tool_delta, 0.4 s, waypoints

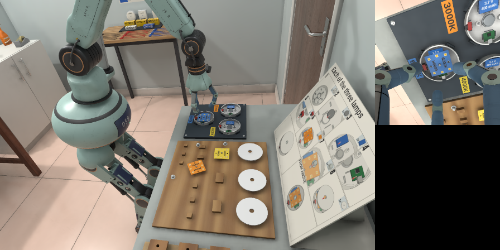R -21 542 810, 0 100 1, 54 1 -84, 53, tips 0 -35 147, 30 17 147, -30 17 147. Base. Camera 617, -9 61 79, 99 14 0

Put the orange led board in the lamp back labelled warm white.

R469536474500500489499t500501500i501500500m500500500 B500500500
